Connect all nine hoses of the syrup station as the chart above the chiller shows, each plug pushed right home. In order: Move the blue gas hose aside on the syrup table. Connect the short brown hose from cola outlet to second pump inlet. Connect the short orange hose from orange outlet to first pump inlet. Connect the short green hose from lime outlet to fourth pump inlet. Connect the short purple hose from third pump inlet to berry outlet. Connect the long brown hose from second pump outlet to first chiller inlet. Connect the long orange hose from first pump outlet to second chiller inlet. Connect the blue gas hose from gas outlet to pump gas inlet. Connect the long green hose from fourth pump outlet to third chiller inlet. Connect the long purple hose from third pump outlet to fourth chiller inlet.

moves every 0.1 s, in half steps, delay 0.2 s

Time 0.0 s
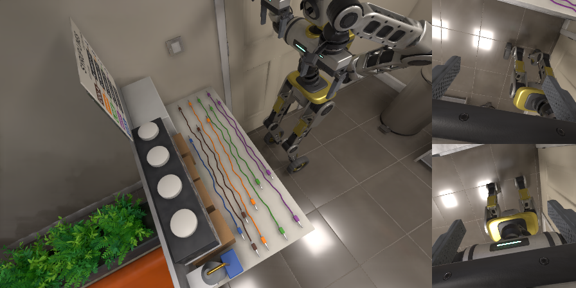C558 R544621456500600500456500590110e539588525 L567622375500600500456500590110e632598378

hold
B500500503
B500500510
B500500521
L502500499 B500500532
B500500541
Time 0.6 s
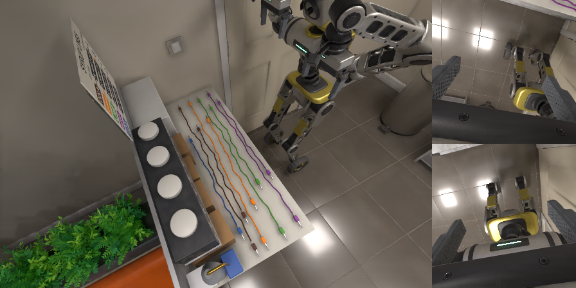C558 R545621454500600500453500588110e538588522 L570622373500600500453500588110e635598378

B500500550
L502500499 B500500558
R501500498 B500500565
B500500571
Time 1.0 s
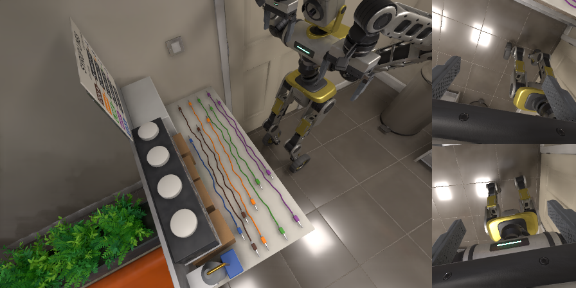C558 R549621445500600500441500580110e533588512 L586622369500600500441500580110e650599383

B500500575
B500500578
B500500579
B500500580
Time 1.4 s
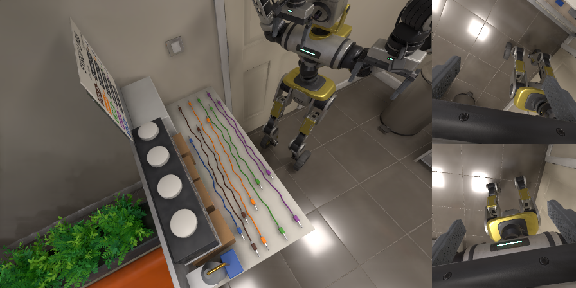C558 R558621434500600500426500567110e529588498 L609622366500600500426500567110e666599391

B500500579
B500500576
B500500571
B500500566
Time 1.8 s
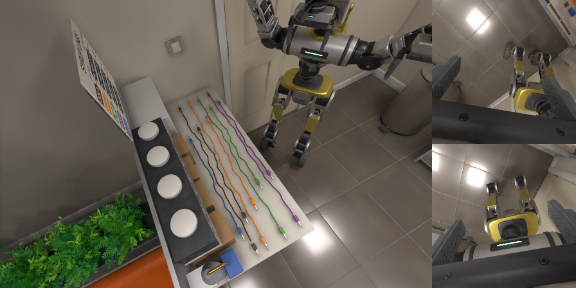C558 R571621423500600500412500548110e527588479 L636622370500600500412500548110e686599408

B500500559
B500500552
B500500543
R498500501 B500500534
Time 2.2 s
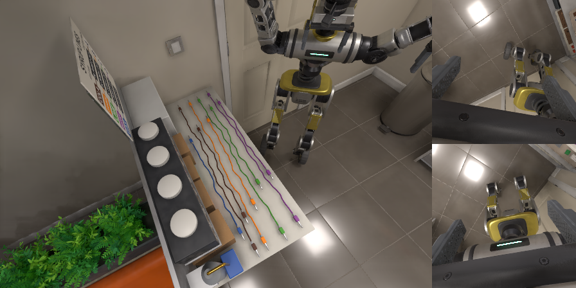C558 R583621417500600500405500530110e529588462 L657622377500600500405500530110e699599424

L498500499 B500500523
R498500501 B500500513
R498500501 L498500499 B503500504
B511500500
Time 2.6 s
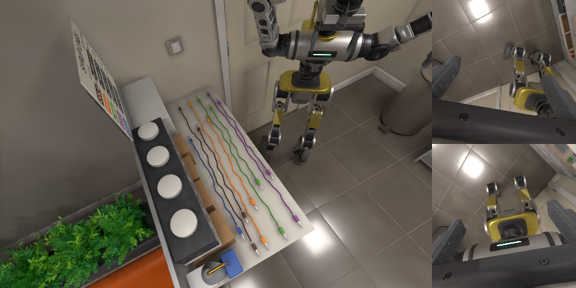C558 R589621415500600500402500521110e532588453 L667622382500600500402500521110e705599435

B524500499
B538500499
B549500499
B556500499
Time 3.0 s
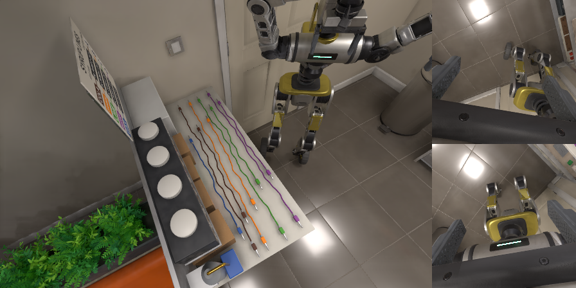C558 R587621406500600500402500521110e530588444 L665622373500600500402500521110e702598426

B561500499
B563500499
B561500499
B555500499
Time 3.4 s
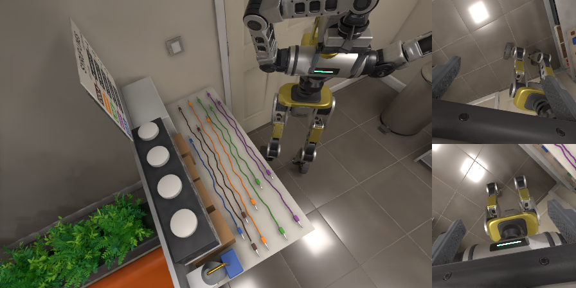C558 R582621384500600500402500521110e526588426 L660622351500600500402500521110e698598407

B547500499
B537500499
B524500499
B511500499
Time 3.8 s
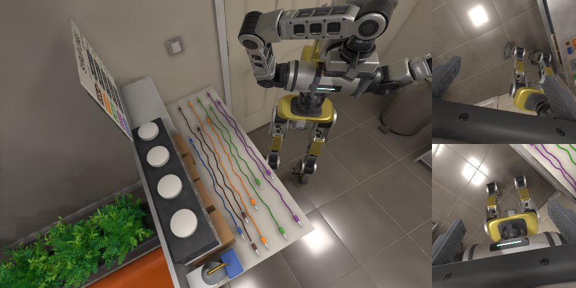C558 R576621359500600500402500522110e520588399 L654622326500600500402500522110e692598379

B502500496
B499500488
B499500477
L497500497 B500500466
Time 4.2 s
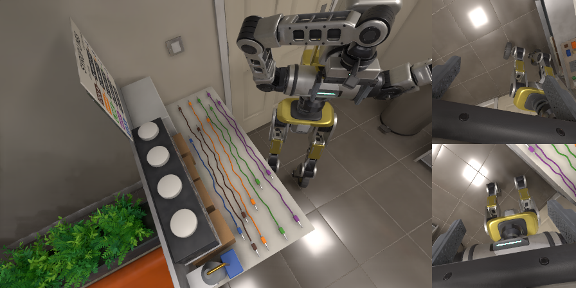C558 R575621358500600500403500523110e519588397 L652622323500600500403500523110e691598375

B501500456
R498500501 L498500501 B501500447
B500500439
R498500501 B500500433
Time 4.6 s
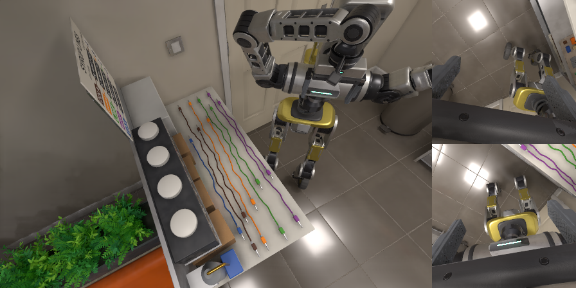C558 R568621360500600500406500533110e517588404 L641622317500600500406500533110e686598367

L498500501 B500500428
B500500424
B500500422
B500500421
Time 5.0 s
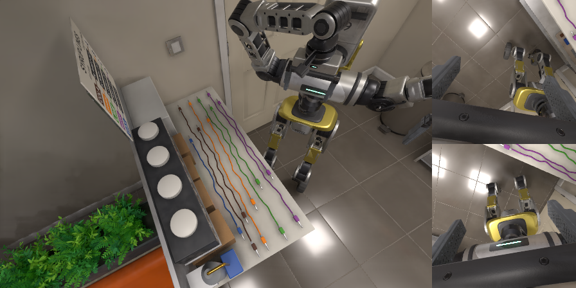C558 R553621369500600500416500555110e514588425 L614622310500600500416500555110e668598346

B500500421
B500500424
B500500428
B500500433
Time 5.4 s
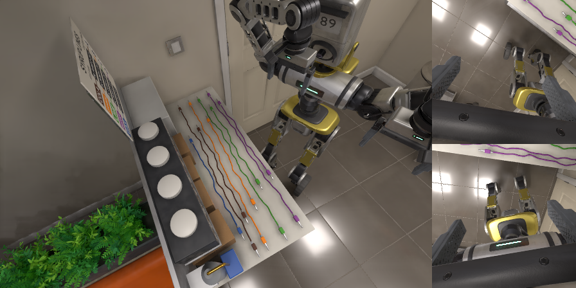C558 R542621380500600500431500573110e517588445 L587622309500600500431500573110e648598331

B500500439
B500500446
L502500499 B500500455
B500500465
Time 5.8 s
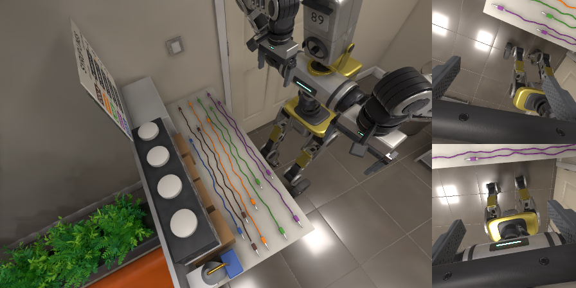C558 R534621391500600500446500584110e522588459 L565622313500600500446500584110e630598323

B500500475
B500500486
R501500498 L502500499
hold
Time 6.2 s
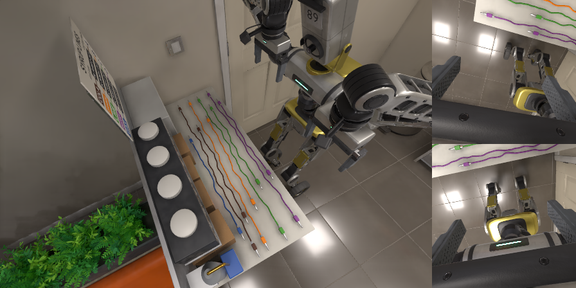C558 R532621396500600500453500588110e525588465 L557622316500600500453500588110e622598321

hold
hold
hold
hold
L500500500501498502500
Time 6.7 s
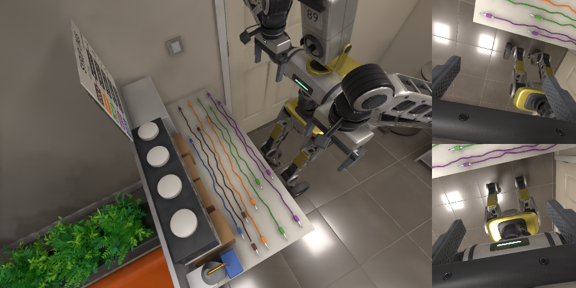C558 R532621396500600500453500588110e525588465 L557622316500600500453500588110e622598321

L499502498502494506500
L499502496505488509500
L498502494508484512500e519504501
L496504493509478516500
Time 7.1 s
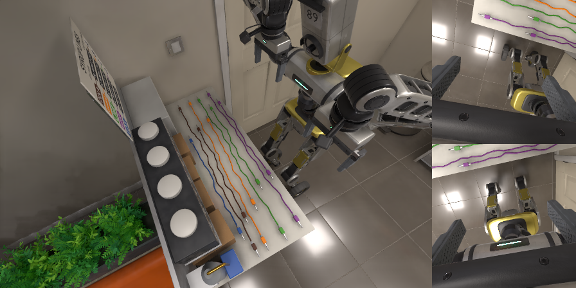C558 R532621396500600500453500588110e525588465 L557623315496600502449497586110e624599320

L494504493512474519500e529510500
L493502492515468523500e535512498
L491500490520464525500e539516497
L488500489526460530500e543522496
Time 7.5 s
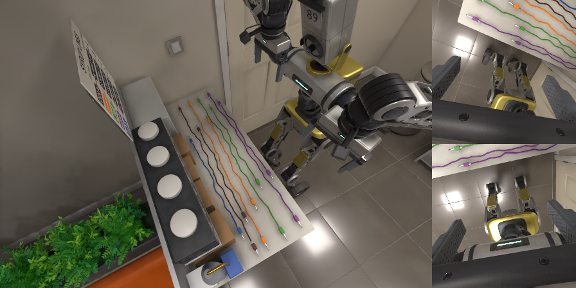C558 R532621396500600500453500588110e525588465 L556623314481598508435481574110e630601320

L486498488531456533500e546528494
L484494488537452533500e548532492
L481490487544450535500e548536492
L479486485553450536500e547544490
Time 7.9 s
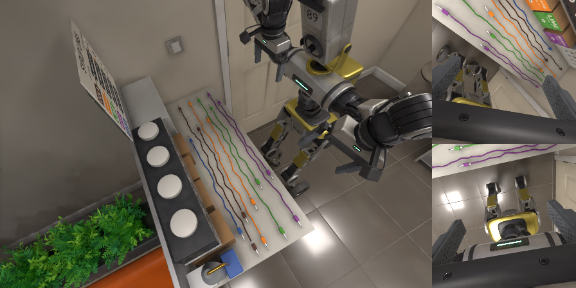C558 R532621396500600500453500588110e525588465 L553623312458589518424455547110e637605319

L476480482559450537500e543550489
L475476480567450536500e540554488
L475472478577452535500e535558485
L474468476586456535500e530562483
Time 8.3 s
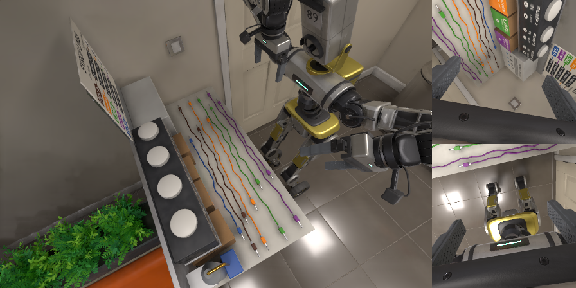C558 R532621396500600500453500588110e525588465 L547619308425559529435425485110e649617316

L474466475593462533500e521566479
L474468475602468528500e515568479
L474472476609478523500e506566477
L476478482614488518500e497566476
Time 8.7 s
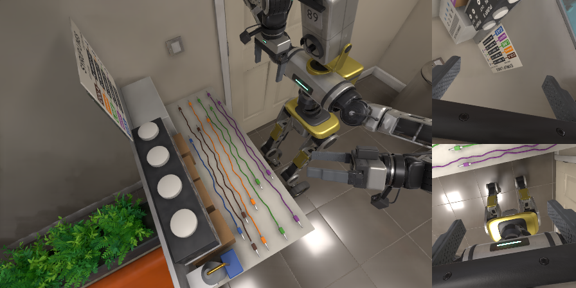C558 R532621396500600500453500588110e525588465 L542612302406517530465448422110e654631312

L474486489619498512500e489560476
L468492499623508507500e482556476
L462498505623518500500e473552473
L456504513622524495500e467542472
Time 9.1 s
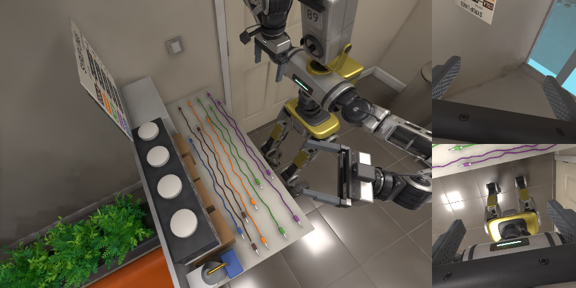C558 R532621396500600500453500588110e525588465 L536608300405481526470527409110e652644307

L448510522620528489500e461532474
L443516532616532484500
L437524542613534479500e449522476
Re498498501 L433532549607532474500e447510478
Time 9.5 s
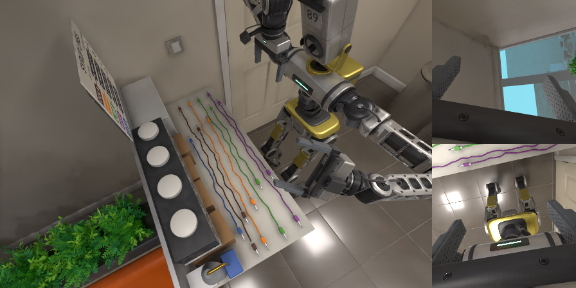C558 R532621396500600500453500588110e525588465 L525610305408467521462588473110e643652301

Re498502501 L433542554603528467500e449496482
L429558555610524456500e447490485
L428582547607512447500e448482486
Re498498501 L444598527592498445500e457478490
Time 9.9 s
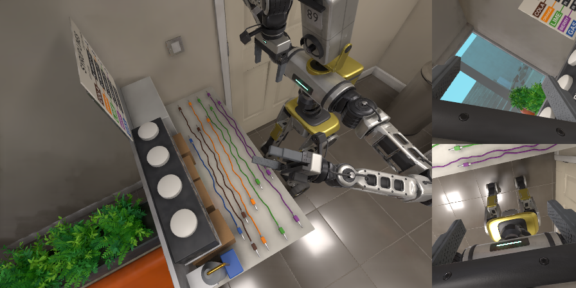C558 R532621396500600500453500588110e525588465 L511619315405475516486585550110e632653297

L461608516582488446500e465472496
L474614512575480444500e465474496
L490614509567472444500e468468499
L506616507557468445500e473468500
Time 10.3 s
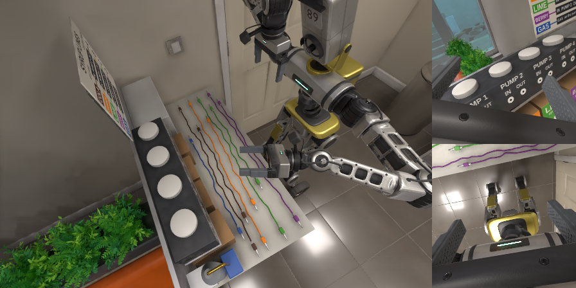C558 R532621396500600500453500588110e525588465 L502638319400504505506545589110e625649296

L521608500547464448500e475468501
L534600496540462452500e478464504
L543590491533458457500e481464506
L550578487526458461500e485468507
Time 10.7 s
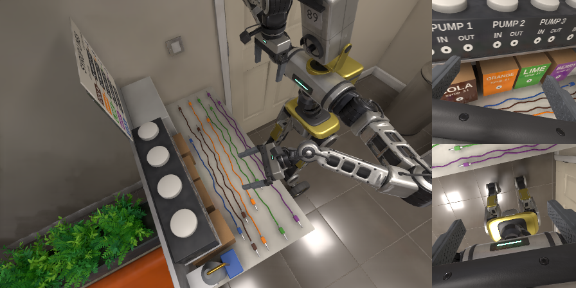C558 R532621396500600500453500588110e525588465 L504662320410543490491505600110e619642295

L554566486521460465500e489472505
L556554483515462468500e490472507
L554544484508464472500e489476505
L550534485506468477500e492478507
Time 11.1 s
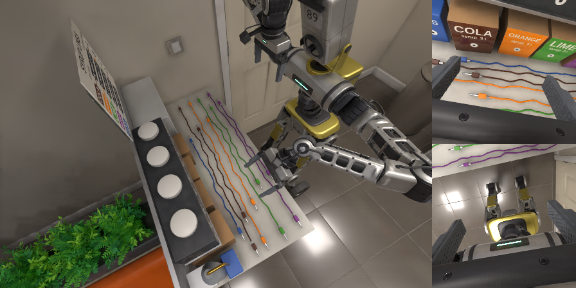C558 R532621396500600500453500588110e525588465 L515678317432569476461493592110e617636297

L544526487505472482500e497480505
L538520487502478485500e497482505
L530514489500484487500e497486505
L519508494500488492500e497490503
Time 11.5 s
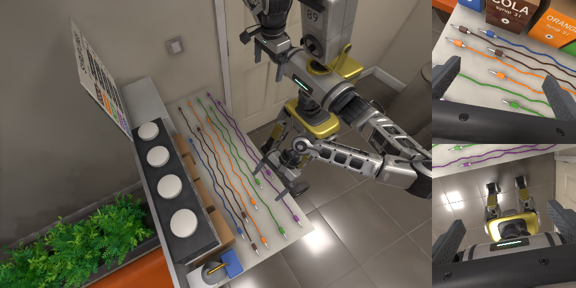C558 R532621396500600500453500588110e525588465 L527686314452580465439498579110e615630298

L510504497e500498500
Le500498500
hold
hold
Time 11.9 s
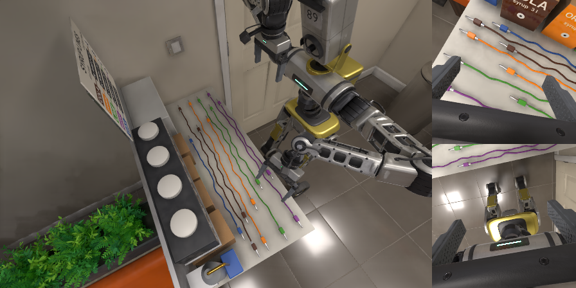C558 R532621396500600500453500588110e525588465 L529687313457582462434500576110e615629298

R480524502497508503491 L489514493502488501486e480506498
R459548502495518506477 L479528485504478501466e461514495
R442566503493526506500 L469538480507470502500e448520495
R434576503492530507486 L466542477507466502482e443520496
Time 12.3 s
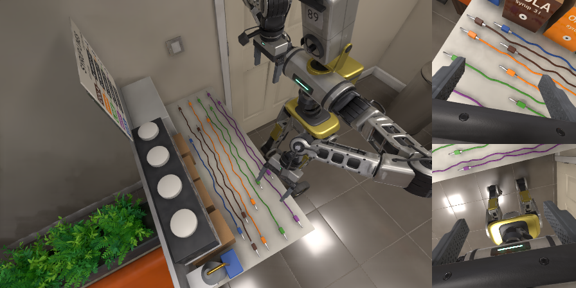C558 R530625396498600499457501590088e524589466 L528689312458582461430499572084e614629298

R432580504490532509500 L466544477506464505500
R433580506493532511486e484512522 L466546477506462505485
R433580506493532512500e475518514 L466546477506462505500
R432580504493532512488e465526508 L466546477506464505490
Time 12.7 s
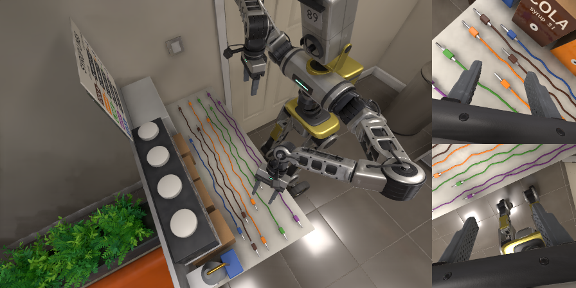C558 R515641397492599494478504598060e519592472 L521698307468583455414494551045e601633298

R430582504495532510500e470524503 L466546477504464507500
R430580504495532512491e480516496 L465546475504464507495
R432580504496532514500e484512488 L465544475504464507500
R432580504498532513494e476518482 L466544477504464507500
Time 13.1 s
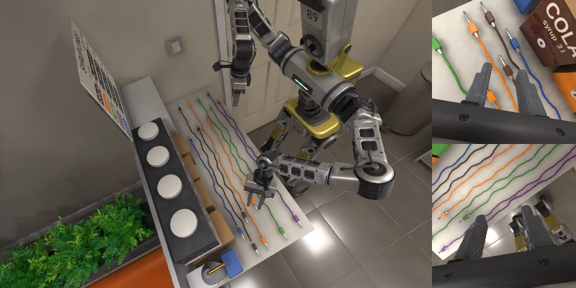C558 R498661398480598493505508600038e512597473 L512710301479584450403489522028e585638301

R432580504497532511500e470526478 L466546477502464508500
R432580504498532513496e460540479 L466546477502464508500
R430580504498532513500e448556480 L466544477502466508500
R431580506500532513500e446566479 L466542479502468506500
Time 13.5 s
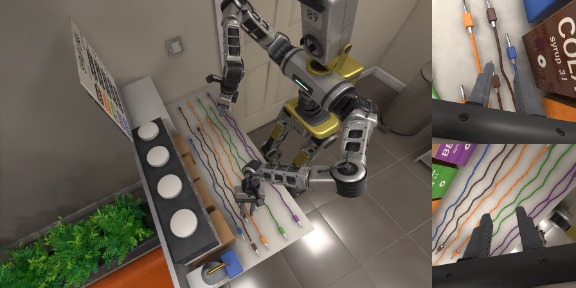C558 R484679399470595498528511595028e505603469 L505720296489585448402483494028e574644305

R433580506500532513500e451568475 L474534483502474506500
R432580504500532515500e458568471 L481526487501480504500
R432578504502532514500e461574468 L489512493
R432578504503532511500e468572464 L496504499501498502500
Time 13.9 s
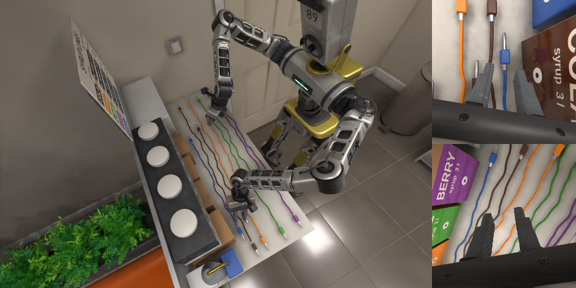C558 R469697400462592506549515586028e494618463 L499727292497585448406480473028e566651310

R432578504503534511500e474574464 L500500500499500502500
R435578505504534513500e481574458
R435576505504532513500e488570453 L500500500
R439570504503528511500e492574459
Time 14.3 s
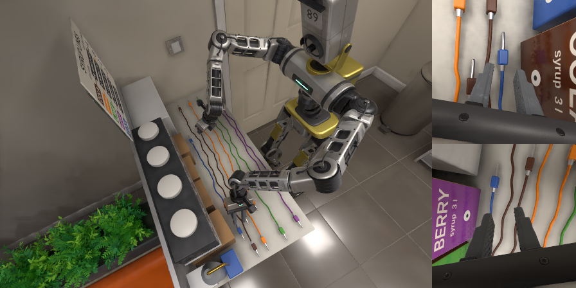C558 R454714401457588519568517571028e489634455 L499728292496585447406479472028e565652310

R451558502502522508500e495566464
R465544502502518506500e501546468
R481520499501510504500e502524479
R494506500e500510494
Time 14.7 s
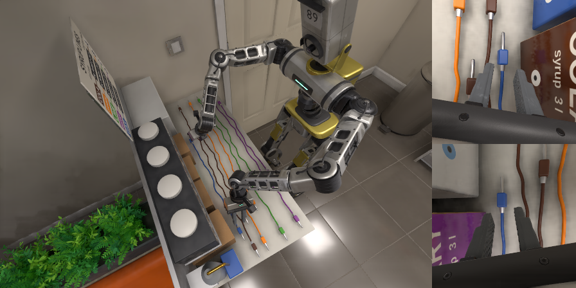C558 R444726402456585528578520560028e488645449 L498728292496585447406479472028e565651310

hold
hold
hold
hold
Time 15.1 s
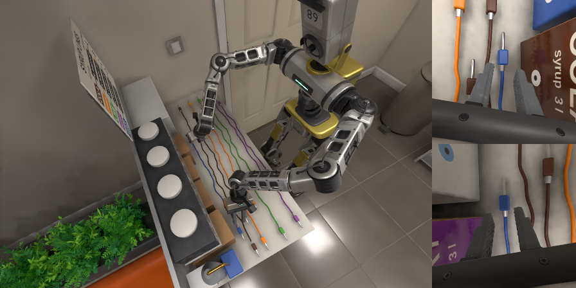C558 R443728402456585530579521558028e488649447 L498728292496585447406479472028e565652310

R492516507500498500500 L500516487500502500497
R481532512500496500500 L501532477
R479538513500496500500 L503538474499502498500
R483534512 L499534477
R486530510501498502500 L499532484500502500500
